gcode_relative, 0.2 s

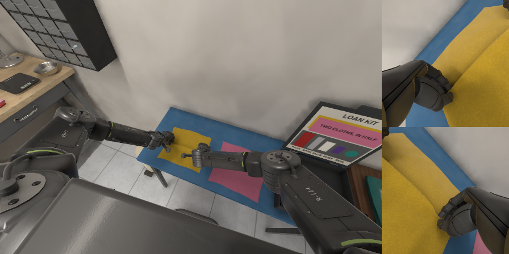R 465 64 12, 1 0 -100, 100 0 1, 0, tips 14 34 102, 18 47 105, 3 48 105, -10 44 102, -23 46 92. L 483 249 11, 2 0 -100, -98 20 -2, 4, tips 13 -34 102, 18 -47 103, 3 -52 104, -11 -48 102, -23 -49 92. Base. Head 16 54. Camera 124 22 747, 56 16 -82, 28 -96 0

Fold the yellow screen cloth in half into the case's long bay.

T1 G91 G1 X-0.2 Y0.2 Z4.0 A0.0 B0.0 C0.0 S0.0
T1 M100 (ring) 0.0 -0.9 0.0
T2 G91 G1 X0.0 Y-0.5 Z3.0 A0.0 B0.0 C0.0 S2.2
T2 M100 (index) 0.0 1.2 0.4
T2 M100 (middle) 0.0 0.9 0.1
T2 M100 (little) -0.1 1.1 0.0
